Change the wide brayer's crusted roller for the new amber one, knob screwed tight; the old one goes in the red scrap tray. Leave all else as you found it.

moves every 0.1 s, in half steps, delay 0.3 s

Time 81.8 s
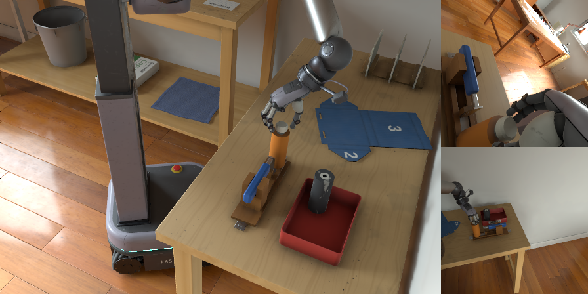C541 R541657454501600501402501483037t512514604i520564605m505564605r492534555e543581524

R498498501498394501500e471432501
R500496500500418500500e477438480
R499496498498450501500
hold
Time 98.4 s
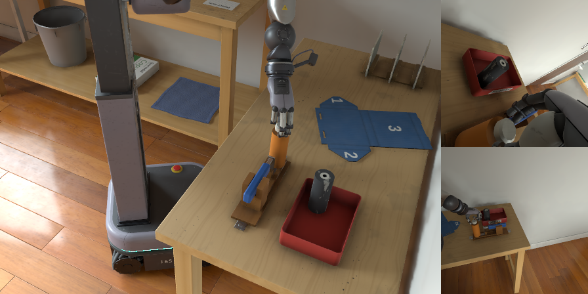C541 R541657453499600500512500401037t512514604i520564605m505565605r492534553e532557524

R501498502500374500500e512532416
R501498502501374497500
R500498504502372499500
R500498504502372499500
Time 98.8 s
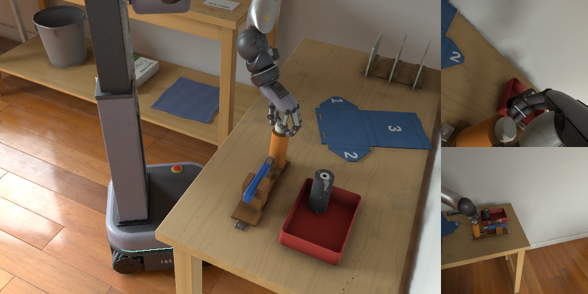C541 R541658453499600500579501439038t512514604i520564605m505565605r492534555e536564518

R499498503500372500500
R499498503500374500500
R497498504500374500500
R497498504500374500500
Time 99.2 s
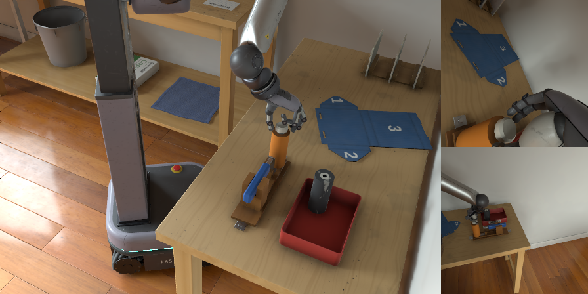C541 R541658453500600500599501514038t512514604i520564605m505565605r492534555e537569503

R497498504501374502500
R499498503501374502500
R499500503501374502500e509530505
R499500503500372500500e509516513
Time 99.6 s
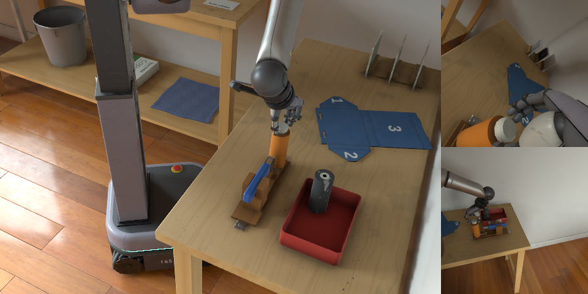C541 R541658454500600499559500581038t512514604i520564605m505565605r492534555e538576496

R499498503500372500500
R499496503500372500500
R499498503501374502500
R499498503501374502500e517514579
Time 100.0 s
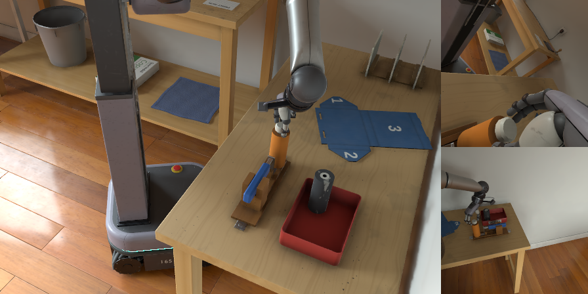C541 R541658454500600500484500599038t512514604i520564605m505565605r492534555e540582497

R499498503501374502500
R496498502500372500500
R496498502500372500500
R498496501500372500500
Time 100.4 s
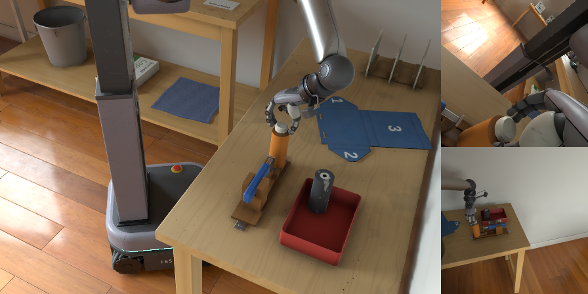C541 R541658454500600500418500557038t512514604i520564605m505565605r492534555e543584507

R498496501501374502500
R498496501501374502500
R498498501500372500500
R498498501498376501500
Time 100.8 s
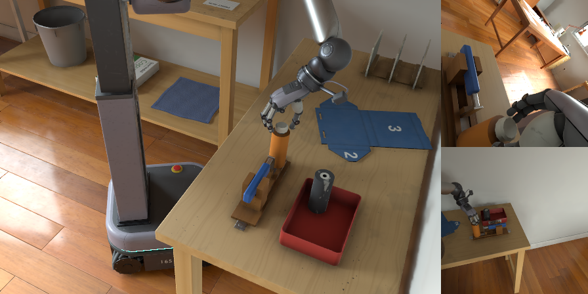C541 R541658454501600500402501481038t512514604i520564605m505565605r492534555e543582525

R498498501497394499500
R500496500497418499500e475432477
R500498500497450499500
R500498500498476501500
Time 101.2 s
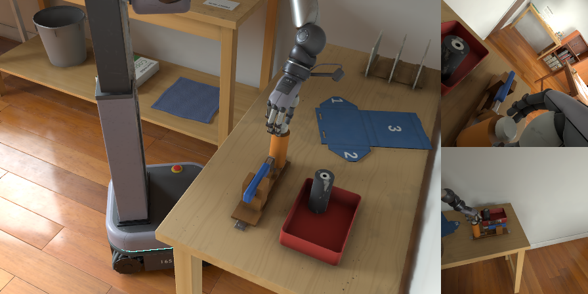C541 R541658454500600501444501417038t512514604i520564605m505565605r492534555e538573535

hold
hold
hold
Rt500504500i500496500m500495500
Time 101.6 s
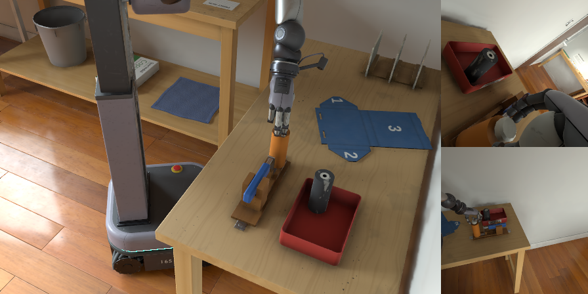C541 R540658454500600500479500402038t512514604i520564605m505565605r492534555e535564532

R500496500500502500500t500505500i500495500
Rm500494500
R501496502500502500500t500504500i500495500m500494500
R499498503t500504500i500496500m500494500
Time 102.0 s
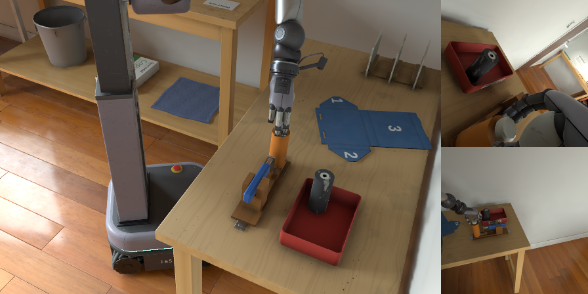C541 R541658454499600500480500402034t512516604i520562605m505562606r492534555e535564532

R499498503499502498500t500504500i500495500m500494500
Rt500499500i500495500m500500499
R499498503500504500500t501506498i500498499m500496498
R499498503500510500500t502518495i499493498m499491496r500500498
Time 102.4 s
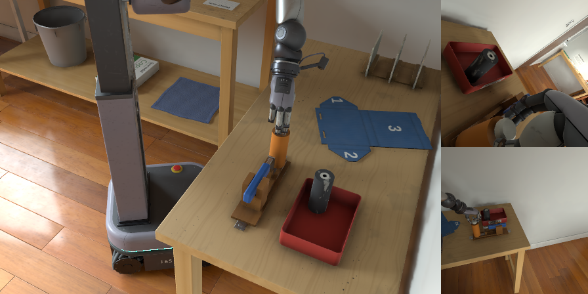C541 R541657453499600500479500402025t512519605i520557605m505557606r492534555e535564532

R499498503500520500500t503527491i498489496m499486495
R499498503500540500500t502521494i498491497m499489496r500500497
R499498503500562500500i498490497
R499498503500586500500m500490496r500500498
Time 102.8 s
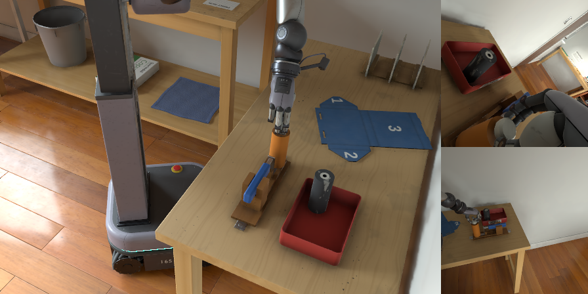C541 R541657453500600500474500403022t512521604i520556605m505556605r492534555e535565533

R500498504500606500500r500500498
R500498504500616500500t503522493m500489496r500500498
R500498504500620500500t504524491i499488496m500488495r500500498
R497498504500622500500t504527490i499487496m500486494r500500498
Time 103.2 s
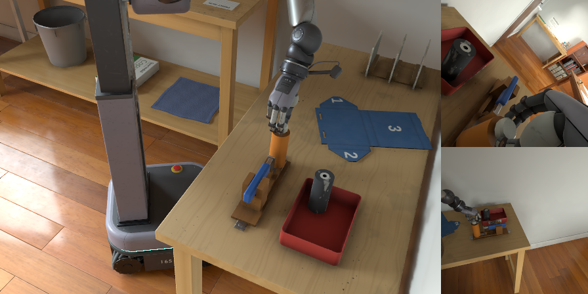C541 R541658453500600500438500422021t512521604i519556605m505555605r492534552e539576537

R497498504500622500500t504528489i498486495r500501498
R497498504500622500500t504525491i498488496m499487495r500501498
R499498503500622500500t503519494i498490497m499490496
R499498503500622500500r500501499
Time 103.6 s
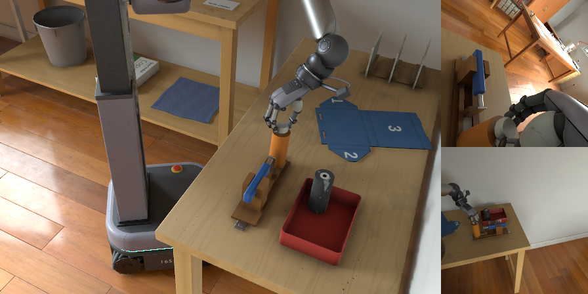C541 R541658454500600500401500485021t512522604i521556605m506555605r492534549e543586528

R499498503500620500500r500501499
R499498503499620498500t503520494
R499498503499620498500e479466430
R499498503499622498500
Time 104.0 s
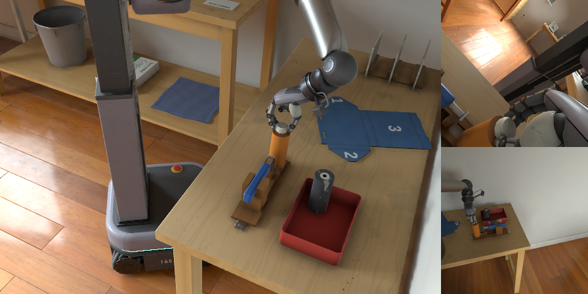C541 R541658454500600500418500557021t512522604i520556605m505555605r492535548e544588511

R499498503502622499500
R499498503500622500500
R499498503500620500500e485464483
R498498501500620500500
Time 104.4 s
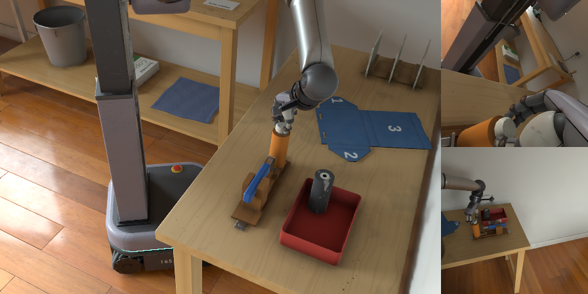C541 R541658454500600500480500598021t512522604i520556605m505555605r492536547e541584499

R498498501499620498500
R498498501499620498500t503522493
R498498501500620500500t503525491i498488496m500488495
R498498501500620500500t503527490i498487496m500487495
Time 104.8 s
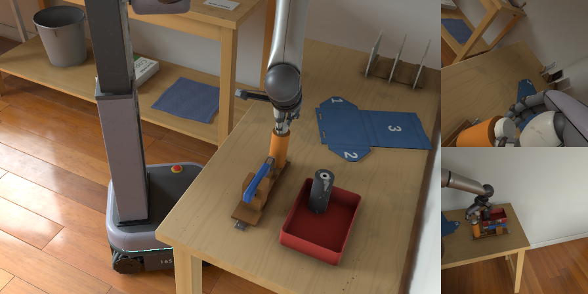C541 R541658454500600500552500585021t512521604i520556605m505555605r492536547e538577495

R498498501500618500500t504528488i498486495
R498498501500606500500
R498498501500592500500t505528489m499486494
R498498501500576500500t505520494i498490497m499489496r500501499
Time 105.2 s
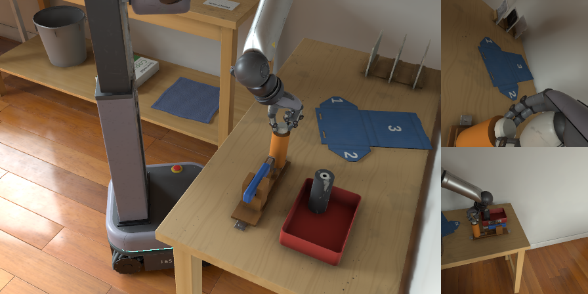C541 R541658453500600500596500526021t511522604i520555605m505555605r492536547e537570500

R498498501498566501500t507522493i498489497m499487495
R498498501498560501500t510525491i498488496m499486494
R498498501500554500500t511528489i497487495m499484493
R496498502500548500500t512528489
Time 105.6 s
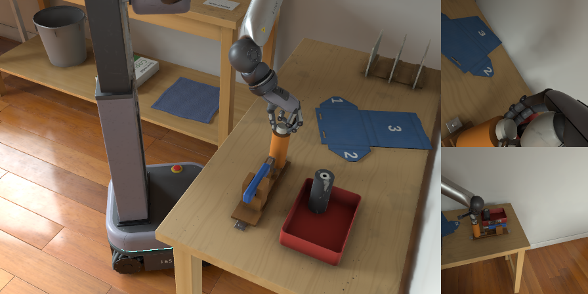C541 R541658453500600500596500471020t507523604i520555605m505556606r492536547e536565508

R496498502500540500500t513528489
R496496502500528500500t515528489
hold
hold
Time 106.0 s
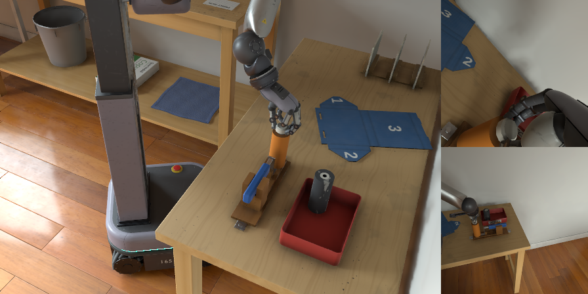C541 R541658453500600500581500442019t505523603i520554604m505556606r492537546e536563515

R498498501500500500500t517528489
hold
hold
Rt518529488
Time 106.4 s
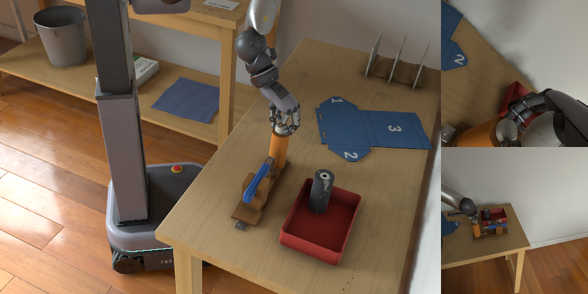C541 R541658454500600500576500436019t505523603i520554604m505556606r492537546e536562517

hold
Rt516525491i498489496m500486494
Rt507511498i499495499m500494498
R497498504500502500500t500499500i500501500m500501500
R497498504500500500500t500498500i500502500m499502500
Rt500497500i500503500m499503500
Rt501496500i500504500m500504500
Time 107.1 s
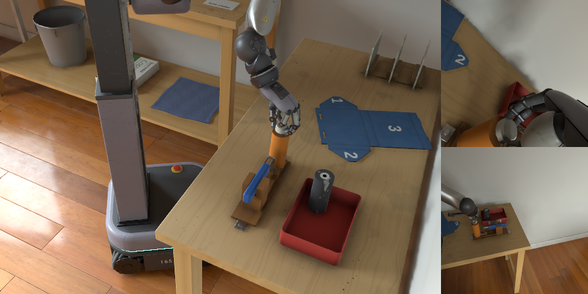C541 R541658453500600500577500436021t506522604i521554605m505556606r492537546e536562517

R501496502t504490500i500511500m500509499r500498503
R499480503t505483501i499519501m501516500r500499504
R497458504498502501500t505481501i499521501m501519500r500499504
R491432509t504486500i499514500r500499505
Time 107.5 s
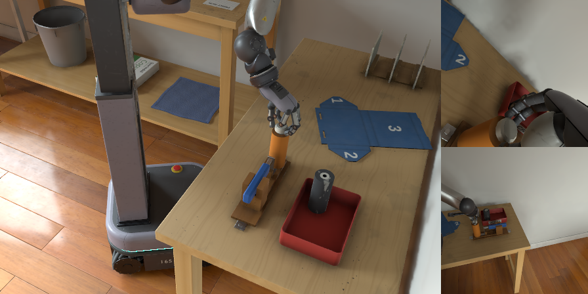C541 R541658454500600500577500437029t505518604i521558605m504560606r492537546e536562517

R484414517r500499504
R476410528t502498500r500499504e441432547
R469418533e440442554
R472436534
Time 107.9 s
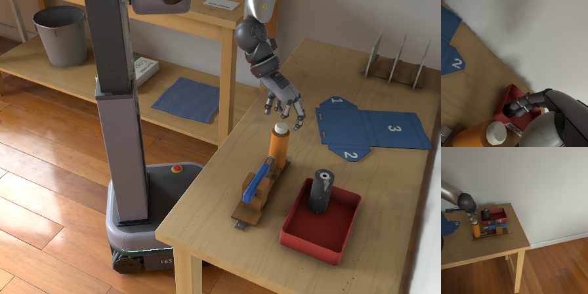C541 R540650454500600500577500436068t511499604i520580606m505580606r492535552e532557520

R476454528r500500501
R487474518
R493488508
hold
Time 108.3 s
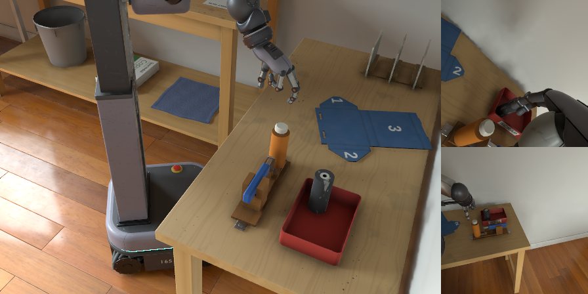C541 R536636460500600500577500436070t513498605i520581605m505581606r492534555e522546529

hold
hold
hold
hold
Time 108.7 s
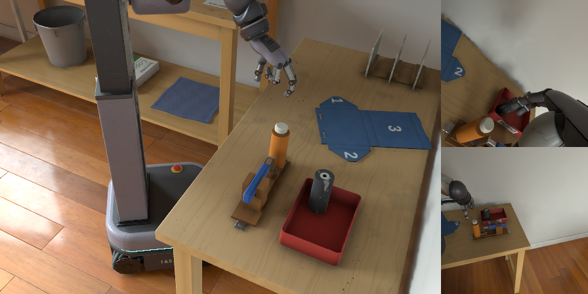C541 R534634461500600500577500436070t513498605i520581605m505581606r492534555e518544532

R502500504
hold
hold
hold
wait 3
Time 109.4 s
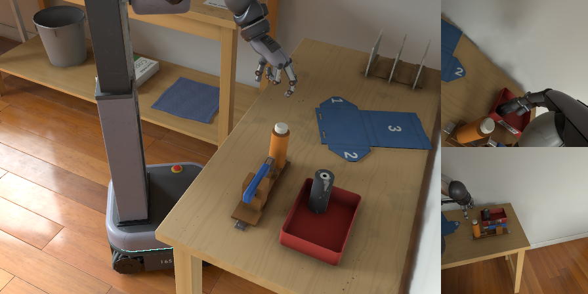C541 R534634461500600500577500436070t513498605i520581605m505581606r492534555e518544532

hold
hold
hold
hold
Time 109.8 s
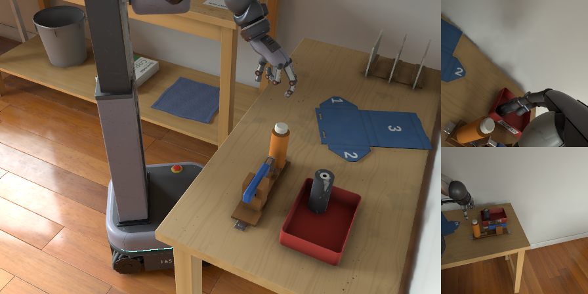C541 R534634461500600500577500436070t513498605i520581605m505581606r492534555e519544532

hold
hold
hold
hold
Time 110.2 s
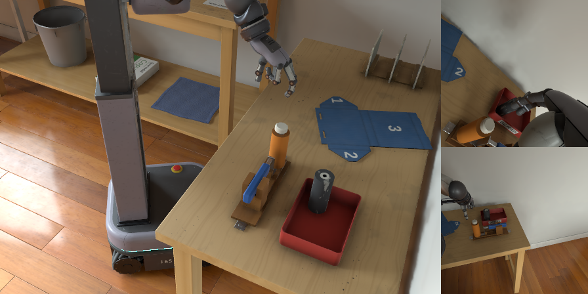C541 R534634461500600500577500436070t513498605i520581605m505581606r492534555e519544532

done
